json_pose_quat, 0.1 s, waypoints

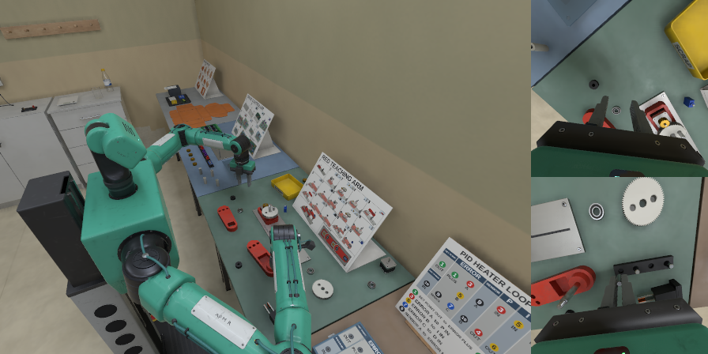R 452 -253 865, 0 0 -100, -1 -100 0, 9. L 512 268 912, 0 0 -100, 69 -72 0, 41. Base. Camera 183 -775 1713, 32 75 -58, 91 -42 -4
{"right": {"position": [0.452, -0.253, 0.865], "rotation": [0.000, 1.000, -0.004, -0.001], "gripper": 0.009}, "left": {"position": [0.512, 0.268, 0.912], "rotation": [0.000, -0.927, -0.374, -0.001], "gripper": 0.041}, "base": [0.000, 0.000, 0.000]}

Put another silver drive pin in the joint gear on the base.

{"right": {"position": [0.463, -0.213, 0.916], "rotation": [0.001, 1.000, -0.004, -0.002], "gripper": 0.000}, "left": {"rotation": [0.001, -0.927, -0.374, 0.000]}, "base": [0.000, 0.001, -0.001]}
